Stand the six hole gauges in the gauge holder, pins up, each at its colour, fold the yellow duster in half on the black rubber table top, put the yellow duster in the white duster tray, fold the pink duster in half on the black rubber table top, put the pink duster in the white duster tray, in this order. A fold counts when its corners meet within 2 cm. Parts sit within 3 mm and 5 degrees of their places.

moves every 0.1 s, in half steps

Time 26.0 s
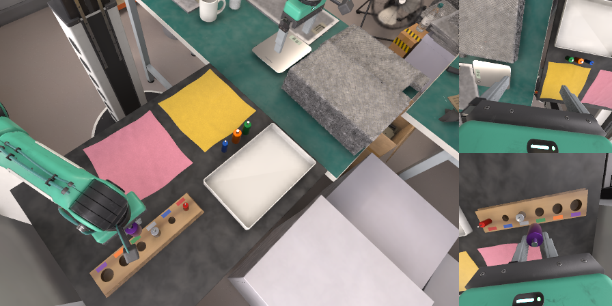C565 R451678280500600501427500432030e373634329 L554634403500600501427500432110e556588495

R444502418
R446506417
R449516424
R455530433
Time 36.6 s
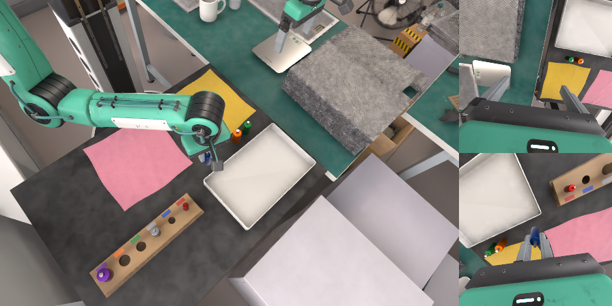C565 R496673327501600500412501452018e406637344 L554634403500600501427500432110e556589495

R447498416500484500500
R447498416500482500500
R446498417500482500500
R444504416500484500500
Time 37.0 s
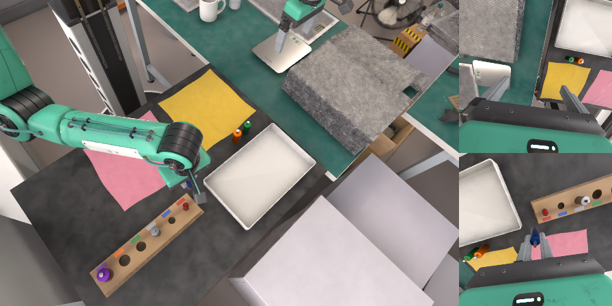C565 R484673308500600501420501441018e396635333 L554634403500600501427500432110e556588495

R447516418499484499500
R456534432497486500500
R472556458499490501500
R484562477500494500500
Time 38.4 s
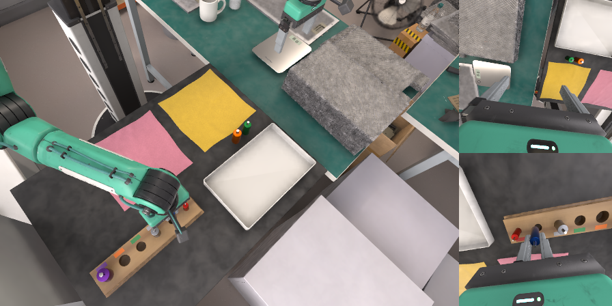C565 R474689292500600501427501432018e388633328 L554634403500600501427500432110e556588495

R489502494
R492504494
R494508497
R497508500
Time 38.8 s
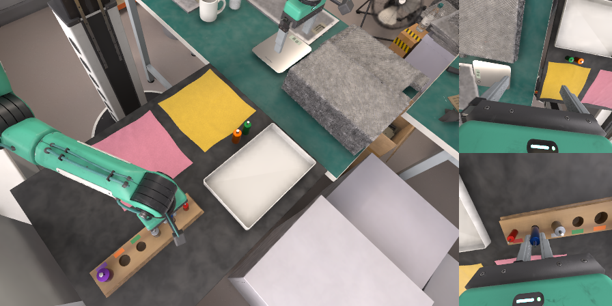C565 R473690291500600501427501432018e387633328 L554634403500600501427500432110e556588495

R499508501
R499508501
R499510501
R499510501
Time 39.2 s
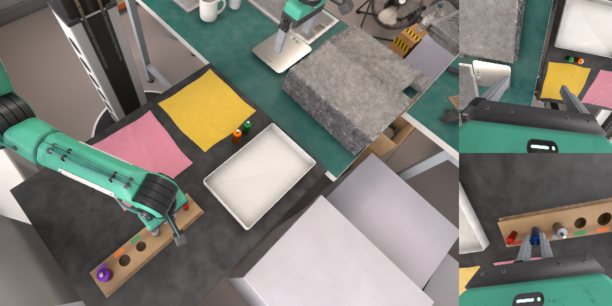C565 R473693291500600501427501432018e388633329 L554634403500600501427500432110e556588495

R499510501
R499510501
R497508500
R497506500
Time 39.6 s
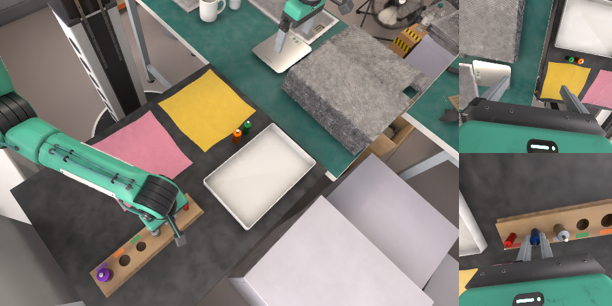C565 R473695291500600501427501432018e388634329 L554634403500600501427500432110e556588495

hold
hold
hold
R499498501500500500535
hold
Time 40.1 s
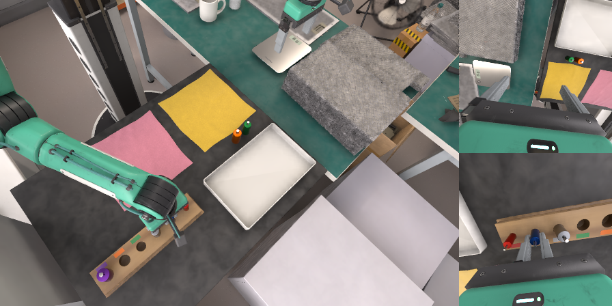C565 R473696291500600501427501432027e388634329 L554634403500600501427500432110e556588495

hold
hold
R497488500500498500500
R496468501
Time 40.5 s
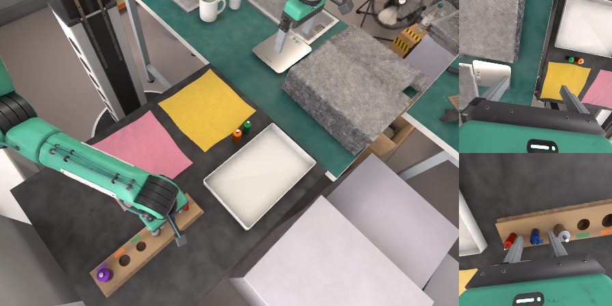C565 R473695291500600501427501431053e388633329 L554634403500600501427500432110e556588495

R502450509500494500500
R512438522500488500500
R528448542500484500500
R544474566500480500500
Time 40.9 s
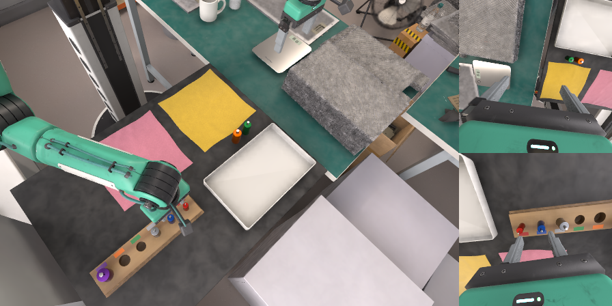C565 R477683296500600501433501426053e389633328 L554634403500600501427500432110e556588495

R555494580500476500500
R557500583500474500500
R556500582500474500500
R554498583500476500500e549498518
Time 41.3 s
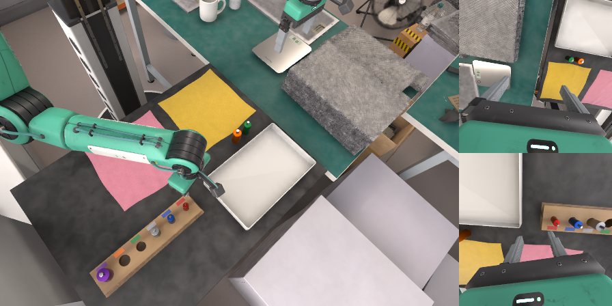C565 R489683314500600500448500414053e398634333 L555634403500600501427500432110e556588495

R554498583501476499500
R555498580501476499500
R557498583500474500500
R555498583500476500500
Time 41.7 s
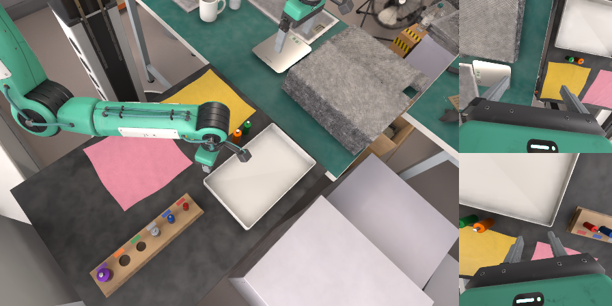C565 R502683332500600500466500406053e409633338 L554634403500600501427500432110e556589495

R555500583501476499500
R556498582501474499500
R553498579500476500500
R551500576500476500500
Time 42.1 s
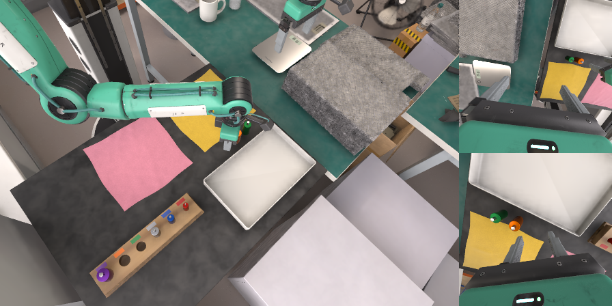C565 R515683350499600501484501401053e422631346 L554634403500600501427500432110e556589495

R539504560499480499500
R524508538500484497500
R509508519501490499500
hold
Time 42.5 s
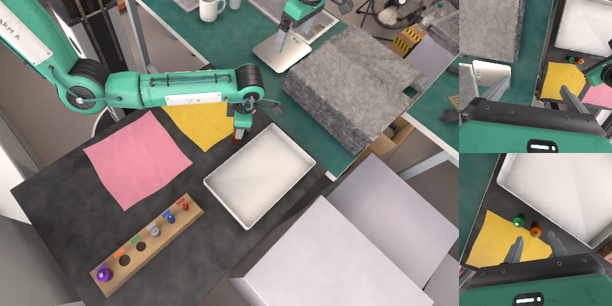C565 R522685359500600501496500400053e428629350 L554634403500600501427500432110e556589495

hold
hold
R499498501
hold
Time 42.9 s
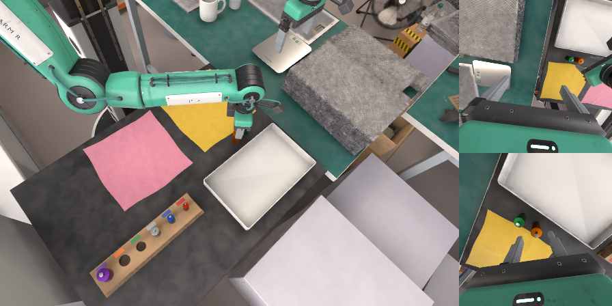C565 R522685360500600501496501400053e429629350 L554634403500600501427500432110e556589495

hold
hold
R489510500
R482524501
R484540501
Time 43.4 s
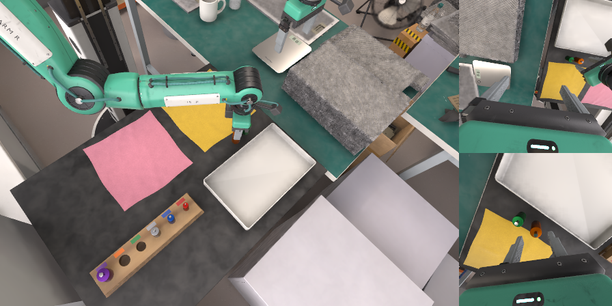C565 R520687360500600501496501400053e427630350 L554634403500600501427500432110e556589495

R492548500
R497540500
R499526501
R497512500
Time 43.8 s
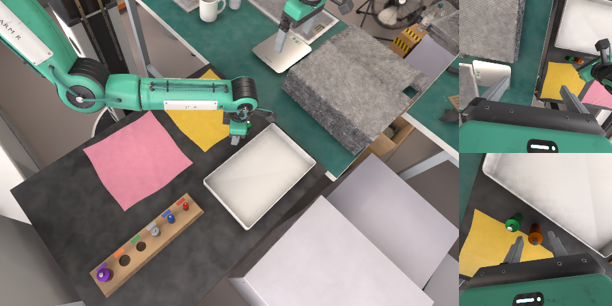C565 R520696360500600501496501400053e427631352 L554634403500600501427500432110e556589495

R497504500
hold
hold
R497496500500500500460
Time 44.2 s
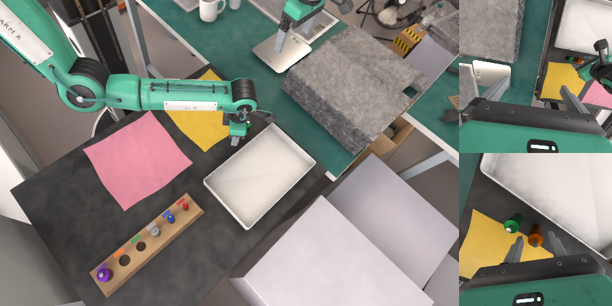C565 R519697360500600501496501400053e427631352 L554634403500600501427500432110e556589495

R497496500500500500460
R497498500500500500460
hold
R497496500
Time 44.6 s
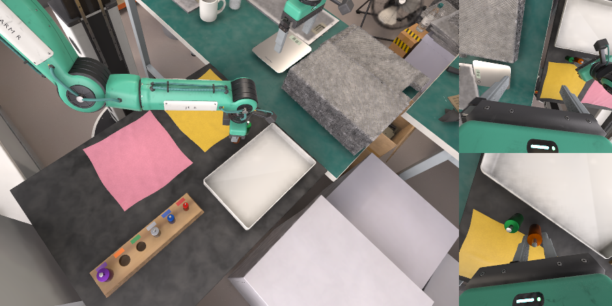C565 R519697360500600501496501400027e427631352 L554634403500600501427500432110e556589495

R497478500
R496456498
R491432490500504500500
R480418478500508500500
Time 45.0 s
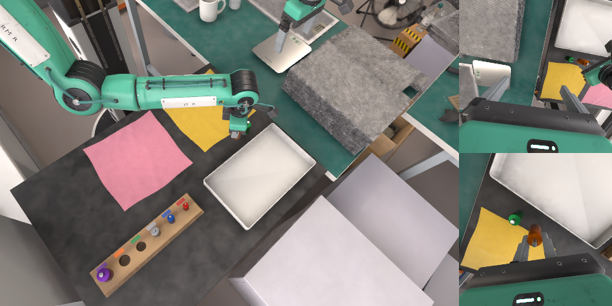C565 R518686358500600501494501400027e426631350 L554634403500600501427500432110e556589495

R465420459500512500500e475498461
R453434443500516500500e464500455
R444452430500518500500
R437472425500518500500
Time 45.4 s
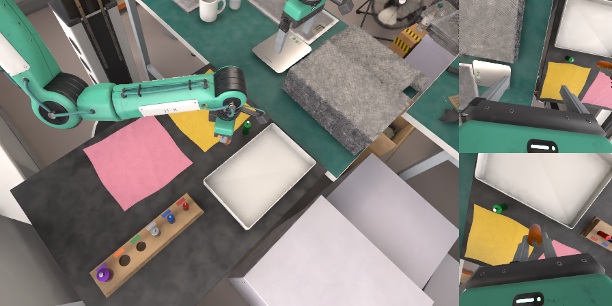C565 R508674345500600501482501402027e417632341 L554634403500600501427500432110e556589495

R435486421500518500500
R434494419500518500500
R434498419500518500500
R435498421500518500500
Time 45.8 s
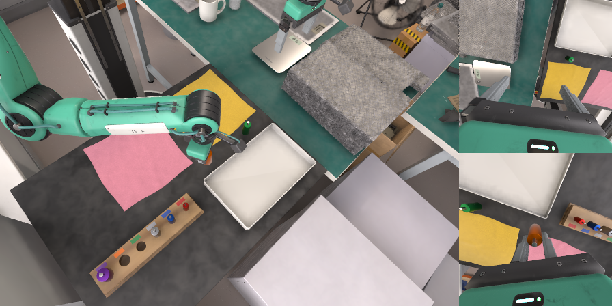C565 R494673327501600501469501405027e403633334 L554634403500600501427500432110e556588495

R434498419500518500500
R434498419499518501500
R435496421499516501500
R434498422500516500500
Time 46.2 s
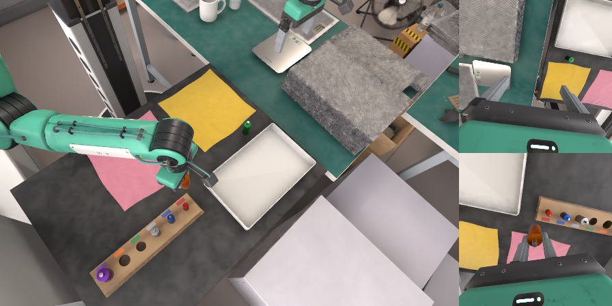C565 R480673309500600500457501410027e391632328 L554634403500600501427500432110e556588495

R435498421500518500500
R435498421500518500500
R434498419500518500500
R434498419500518500500
